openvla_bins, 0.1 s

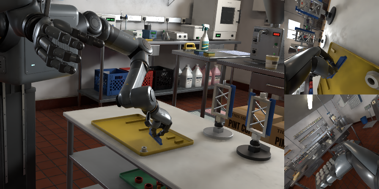R -104 -91 658, 92 37 -12, -22 26 -94, 96, tips 17 -13 122, 29 106 123, 6 107 125, -18 107 121. L 57 152 1364, -25 69 68, -93 2 -36, 0, tips 24 -38 124, 24 -54 122, 6 -36 73, -12 -33 68. Base. Camera 528, 7 -97 -25

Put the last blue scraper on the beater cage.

128 128 128 128 128 128 255 128 128 128 128 128 128 128 128 128 128 128 128 132 114 124 125 127 126 1 128 128 128 128 128 128 128 128 128 128 128 128 128 128 128
